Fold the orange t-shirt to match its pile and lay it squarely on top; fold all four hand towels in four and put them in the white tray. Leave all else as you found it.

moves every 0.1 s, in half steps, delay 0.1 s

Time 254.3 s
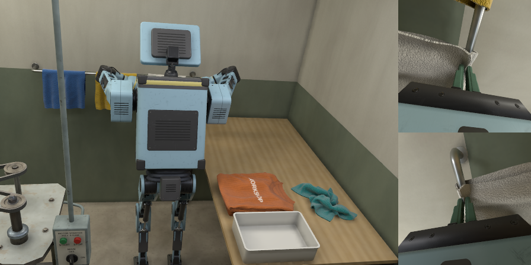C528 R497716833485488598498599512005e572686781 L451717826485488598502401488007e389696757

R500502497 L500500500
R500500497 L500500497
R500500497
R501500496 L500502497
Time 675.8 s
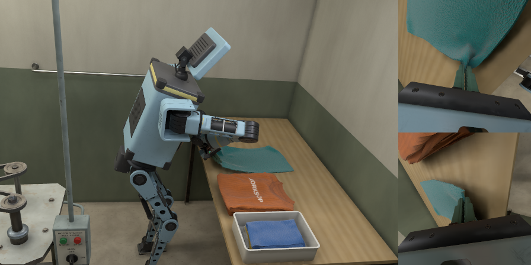C528 R564784688563576513425565485003e585707642 L557786740553584510423552464004e477779776

R490508499500500503500 L491510497500500503500
R497502500
hold
hold
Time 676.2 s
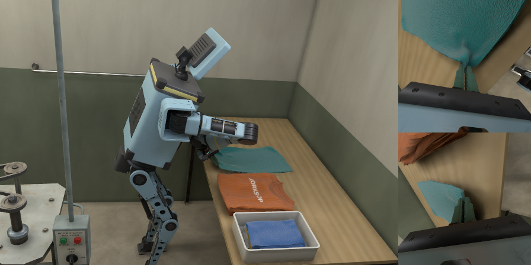C528 R562786688562577513424563485003e585709642 L555787740552585510422552464004e476779776

hold
R501506499 L501504499499500501509
R503512497500500503510 L501508499499500501510
R503518497500500506505 L500512497500500503505
R501518496499500507500 L500512497500500503512
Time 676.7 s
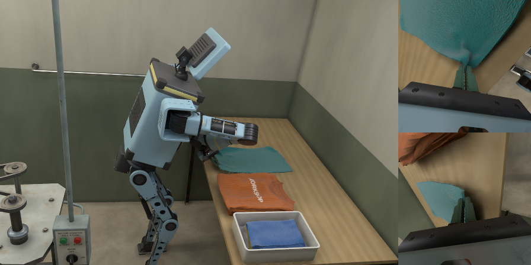C528 R562787687561578513423563485012e585709640 L556788740551585510422551464004e476779776

R497516494497500509507 L500510497
R494512494497500509516 L497508500500500500521
R489508495497500509500 L493508504501502501500
R484504493497500509521e498508484 L487506507501502501505
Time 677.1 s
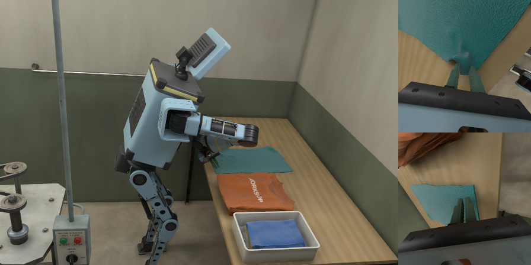C528 R562791686557582512420558484005e585710638 L555791739550586510421550464025e474779777

R489498495499500510500e500502480 L490498507501504501500
R494492497499500510506e501490482 L492492506501506501504
R497482497497500509500e503478486 L494480506504506501500
R499472499497500509500e503468486 L496470504506508503500
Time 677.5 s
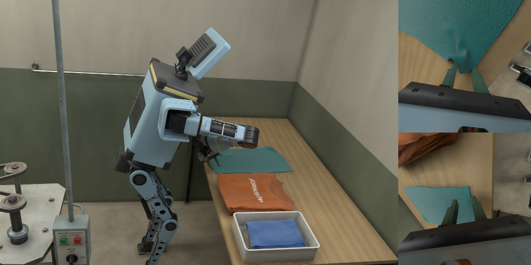C528 R560790685551586510416552483031e585708635 L553790741550586509420550467034e474778779

R501470499497500509500e504468484 L499470504507514504500
R506472500499500507504e503468483 L502472507510520504503
R513472504499500507500e502464480 L509472511513524504500
R524470507499500507500e500458477 L517472514516526504500
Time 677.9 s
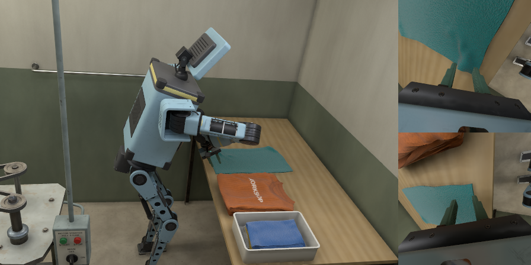C528 R560783685545589509413546483035e585701631 L553783742549587509415549480037e481777781

R531474508499500507500 L523476517517528505500
R536474509499500507500 L527474518517528505500
R537476511497500506500 L530476515514528505500e557480530
R537480508497500506503 L530482512514528505503e565468551
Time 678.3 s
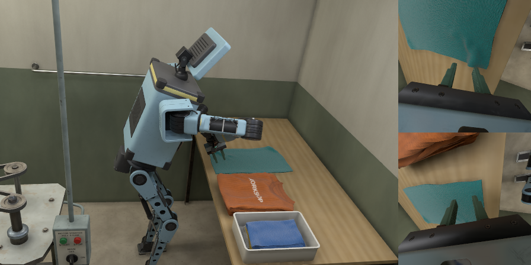C528 R567777687540591508411541483035e585692626 L558777745547588509412547504037e493774786

R533484509500498506500 L526486511514530505500e559466551
R528488508500500506503 L523488508514530505500e543474533
R527490507499500504500 L521490504514532505500e533478521
R524490507499500504500 L523492502513532507500e531478519
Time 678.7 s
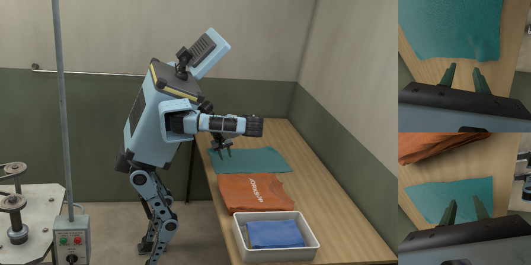C528 R574774689536593508409537482038e584688622 L564774747545589508413541529040e503768794

R524492507499500504500 L523494502513532507500
R524494507499500504500 L521492504511532505500
R524492507499500504500 L521492504511532505500
R524492507499500504503 L523494502513532507500
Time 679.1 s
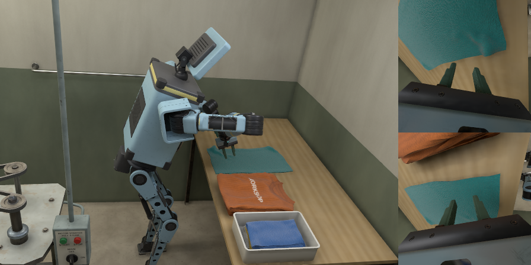C528 R579772690533594507408534481038e583686621 L569772748542590506422533552040e509764798

R523494505499500504500 L523494502513534507500e534468525
R521494507499500504500 L520494502513534507500e537456536
R521494507500500506500 L520496502511532505500e536452538
R520494505 L520496502510530507500e532454531
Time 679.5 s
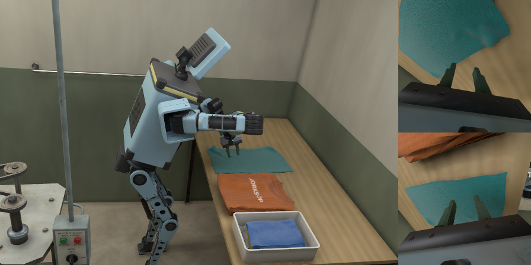C528 R584771692530595506407531481041e583684620 L574771749539592504436524573040e517755804

R513496501500500503500 L511498503506518506500e519472518
R504498501 L504498501501506501500
hold
L500498500
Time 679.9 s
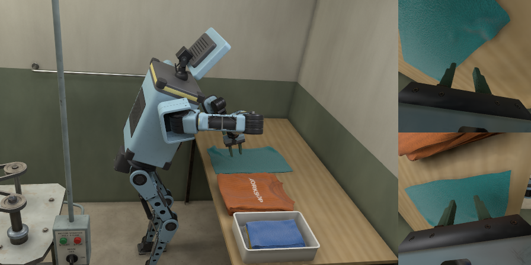C528 R586770692528596506406529481041e583684620 L576771749537593503444519581040e519752806

hold
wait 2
R501502499
hold
hold
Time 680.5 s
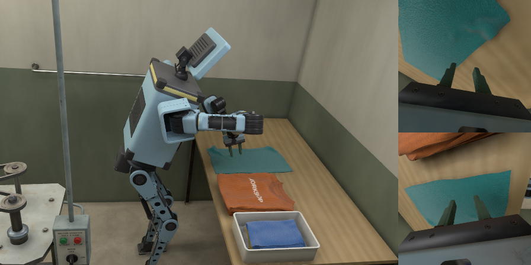C528 R586770692528596506406529481041e583684620 L576770749537593503444519580040e519752806

hold
R509498503499500501500 L507498501506514503503e514478511
R517496505499500504500 L517498503511528505500e527458521
R521496507499500504500 L521496504513532507500e527460515
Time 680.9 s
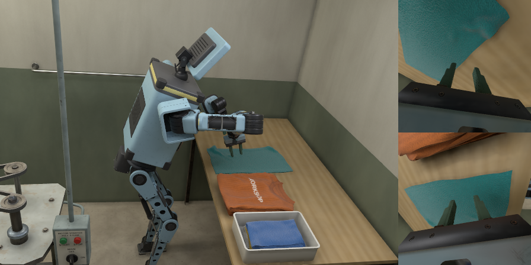C528 R588770692527596506406527481041e583684620 L578770749535593503452515586043e522747809

R521496507499500504500 L521498504513532507500
R520496505499500504500 L520498502513534507500
R519498507499500504503 L520496502511534505500
R521498507499500504500 L520496502511532505500
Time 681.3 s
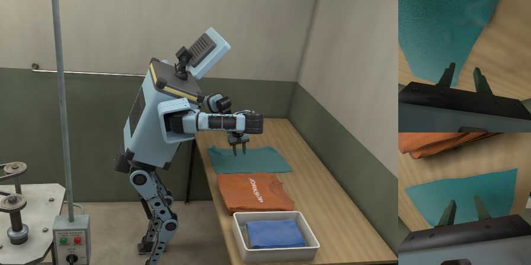C528 R593769694524597505405524481043e583684621 L582769750531595504474505597043e527742809

R521498507499500504500 L521498504513532507500
R520500505500500506500 L521498504513532507500
R520500505500500506500e500494506 L520498502511532505500
R520500505499500504500e502496510 L518500501509534506500
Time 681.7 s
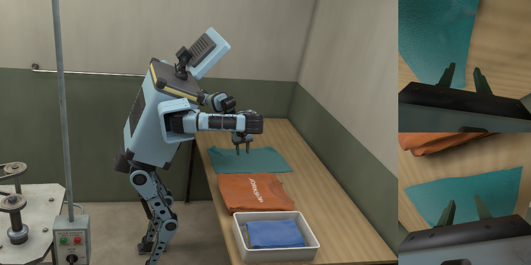C528 R597769695520598505404520481044e583684622 L587769751527596505498495600043e531738809

R519498507499500504500 L520498500506534506500
R517500505497500506500 L520500500504534507500
R520500505499500504500 L521496498504536507500
R520502505500500506500 L518500498504536507500
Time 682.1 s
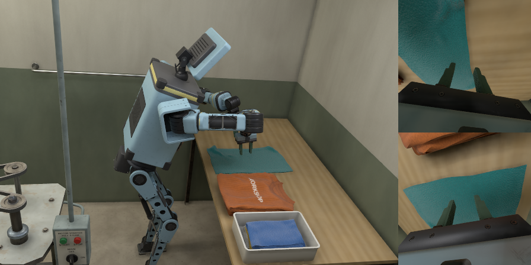C528 R601769696516599503403516481044e584684624 L591769751523597502525492596043e534734808

R519500507500500506500 L518500498503536506500
R519500507499500504500 L520500497503536506500
R519500507497500506500 L520498497504534507500
R520500505497500506500 L518498495504534507500
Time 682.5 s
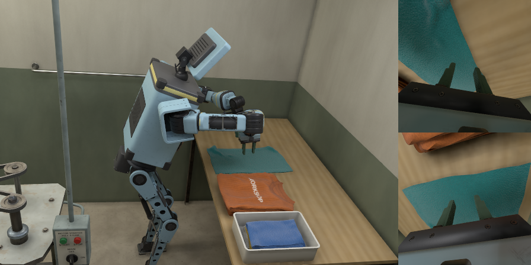C528 R605769697512599503403512480044e584686626 L595768750518598499550492586043e537731807

R518500504500500506500 L520500494504536507500
R517500505500500506500 L520500494504536507500e518478490
R517500505499500504500 L520498494503536506500
R519502507499500504500 L518498495503534506500
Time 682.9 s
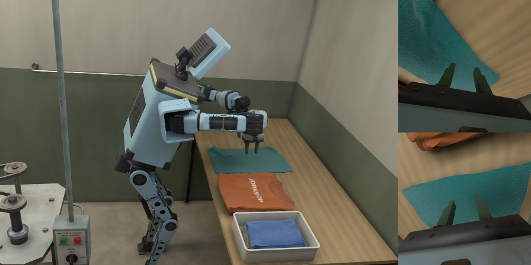C528 R609769698508600502402508480044e585687628 L599768749512599497572493569043e541727804

R518502504499500504500 L518500495504534507500
R517500505499500504500 L520500494506536506500
R517500505500500506500 L520500494506536506500
R517500505499500507500 L518500493504534507500
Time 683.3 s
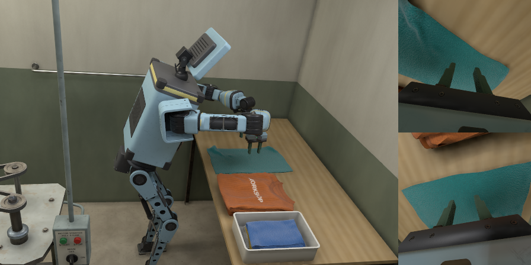C528 R613769699504600501402504480044e585689631 L603768747506600498588496547043e545724800

R517500505 L517498494503534506500
R514500505499500504500 L517498494503530506500
R513500504499500504500 L514500497504526504500
R509500503 L513500496503520503500
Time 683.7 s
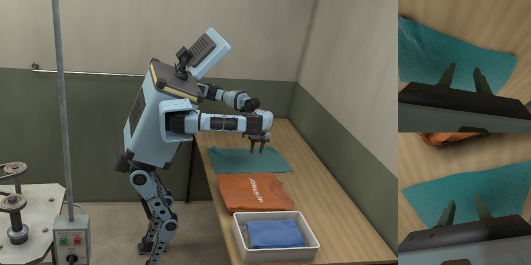C528 R616769700500600500402500480044e585691634 L607768746501600499597499526043e548722795

R506500503 L508500497501514501500
R504500501499500501500 L503500497501508501500
L500500500
hold
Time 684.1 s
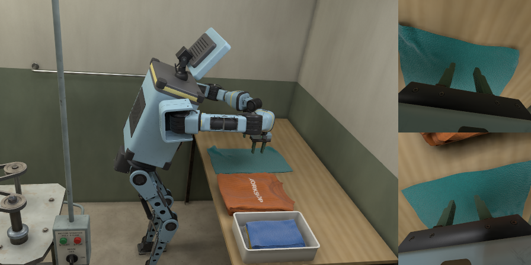C528 R617769701499600500402499480044e585692635 L608768746499600500598500519043e549721794

hold
R499510499e499498499 L499510499
R499522499e499504499 L497522497
R499534499e500514503 L493536496
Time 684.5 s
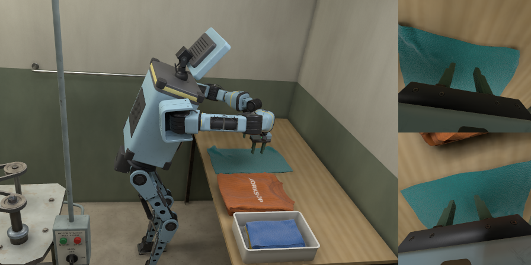C528 R617771700499600500402499480044e585692635 L608770745500600500598500519043e549722793

R499542496 L493542496
R499544496 L494546497
R499548496 L496548496
R500548497 L497548497
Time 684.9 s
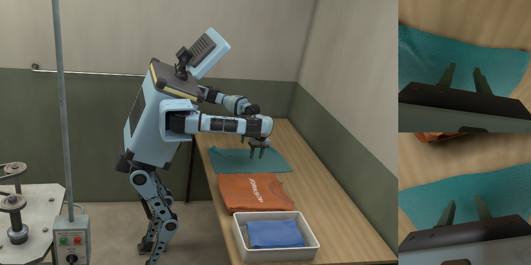C528 R617781700499600499402499480044e586697636 L606780745499600500598500519043e547727793

R500548500503500500500 L499548499
R499546501 L497548500
R500544500e499522513 L499546499
R499536501 L500536500
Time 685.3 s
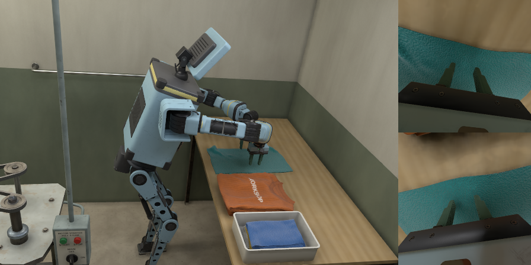C528 R617791699499600500402499480044e585704637 L606791745499600500598501519043e546731791

R500526503 L500526500
R499516499 L500516500
hold
hold
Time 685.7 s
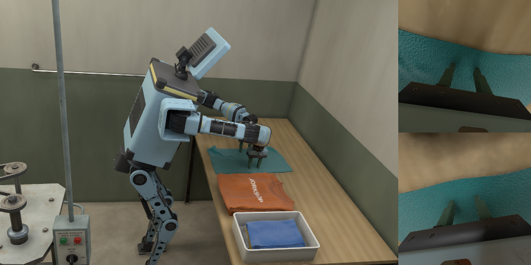C528 R617794699499600500402499480044e585705638 L606794745499600501598500519043e546733790

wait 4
R501498501
hold
hold
hold
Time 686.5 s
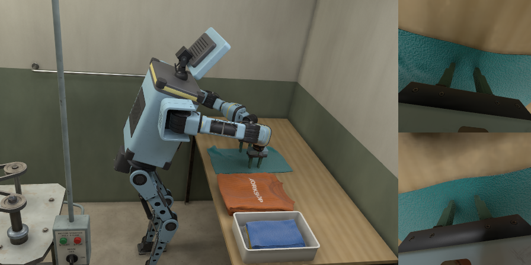C528 R617794700499600500402499480044e585705638 L606794745499600501598500519043e546733790

R499504499 L501502501
R496508499 L506508500
R496512499 L506510500
R497510500 L504510501
R497510500500500500497 L501508501
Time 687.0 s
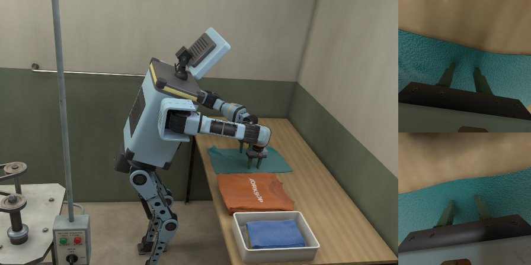C528 R616796700499600500402499480044e585706638 L607796745499600501598501519043e546733789

R497510500499500501509 L500510500
L500510500
R499510499
R499510499500500500495 L500510500500500500495
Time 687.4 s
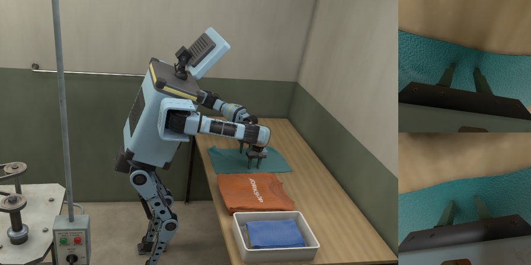C528 R616796700500600500402500481043e585706639 L607796745500600500598500519043e546733789

L500508500
hold
R499508499
R499508499500498503494 L501508501500500500494
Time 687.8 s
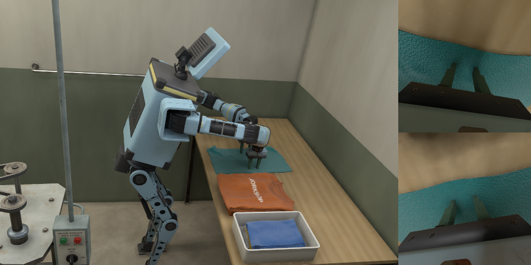C528 R616796700500600500402500481039e585706638 L607796745500600500598500519039e546733789

hold
R499508499499500501500 L501506501
hold
R499508499499500501494 L501508501500500500494
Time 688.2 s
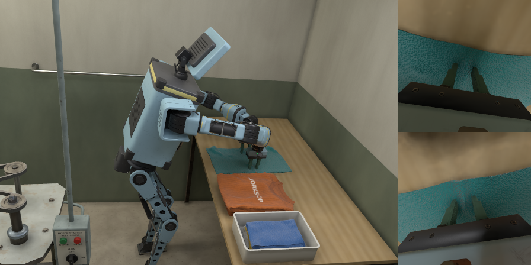C528 R616796700500600500402500480033e585706638 L607796745500600500598500519033e546733789

hold
hold
hold
R500508500500500500494 L500508500500500500495
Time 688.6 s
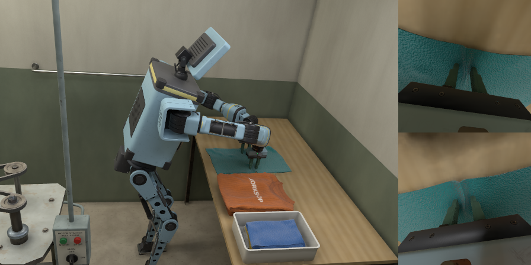C528 R616796700499600500402499480028e585706639 L607796745500600500598500519028e546733789

R500510500
L500508500500500500497
R499508499
R499508499499500501494 L500508500500500500496
